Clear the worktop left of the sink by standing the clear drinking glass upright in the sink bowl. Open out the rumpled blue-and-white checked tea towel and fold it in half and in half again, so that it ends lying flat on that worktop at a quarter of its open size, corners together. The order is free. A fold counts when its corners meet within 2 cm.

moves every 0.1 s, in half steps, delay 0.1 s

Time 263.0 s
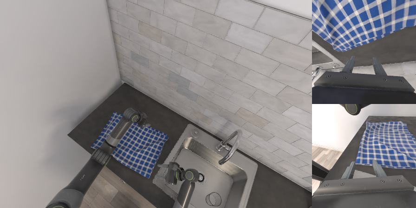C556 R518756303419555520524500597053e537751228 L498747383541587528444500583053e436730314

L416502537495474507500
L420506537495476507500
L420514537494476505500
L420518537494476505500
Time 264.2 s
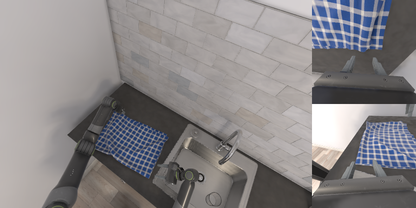C556 R518756304419555520524500597053e537751228 L451756406516594530412500547053e417720322

hold
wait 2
L502498495
hold
hold
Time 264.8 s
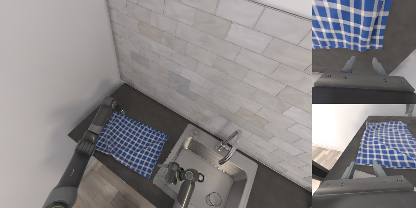C556 R518756304419555520524500597053e537751228 L451756406516594530412500547053e417720321

hold
L538490477504506498500
L577482457506514495500
L590480451508516494500
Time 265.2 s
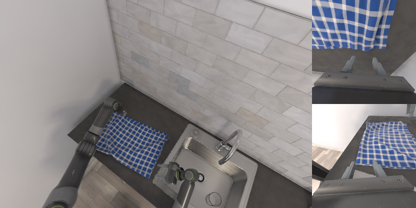C556 R518756304419555520524500597053e537751228 L457755403518593531413500550053e418721321

L591480453508516494500
L589482454508518494500
L587482455508516494500
L589488454508516494500
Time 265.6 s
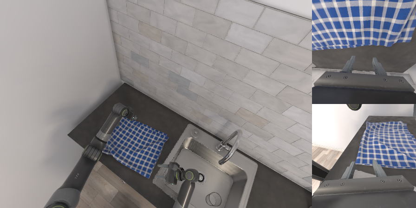C556 R519756303419555520524500597053e537751228 L477751394527590534421500561053e425728317

L589492454508518494500
L587500455507518492500
L583506457507516492503
L580514458507518492500
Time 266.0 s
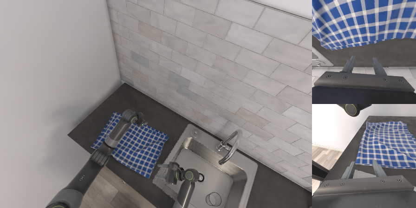C556 R518756303419555520524500597053e537751228 L499751383537586536430500571053e438734311

L576518460507518492500
L574524461507518492500
L574528461505518491500
L574530461505516491500
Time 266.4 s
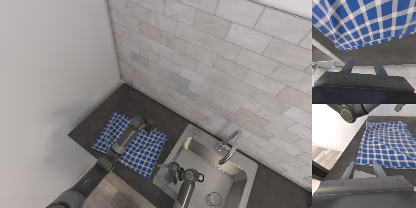C556 R518756303419555520524500597053e536751228 L514755376546582534440500580056e444738306

L573530462507516492500
L573530462507518492500
L567526465505516493500
L540514478503510496500
